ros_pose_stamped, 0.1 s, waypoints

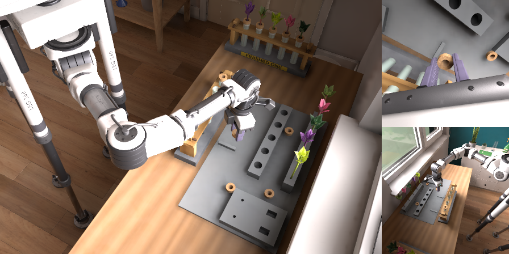R 608 324 896, 1 0 -100, 94 -34 1, 29. Base. Camera 1083 -234 1880, -47 37 -80, 60 80 1
pose: {position: {x: 0.6078, y: 0.3236, z: 0.8960}, orientation: {x: 0.818, y: 0.576, z: 0.005, w: 0.002}}
gripper: {position: 0.0289}
base: {forward: 0.0000, left: 0.0000, turn_left: 0.000}

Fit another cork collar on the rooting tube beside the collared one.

pose: {position: {x: 0.5466, y: 0.3424, z: 0.9260}, orientation: {x: 0.891, y: 0.453, z: 0.001, w: 0.002}}
gripper: {position: 0.0252}
base: {forward: -0.0006, left: 0.0002, turn_left: 0.000}
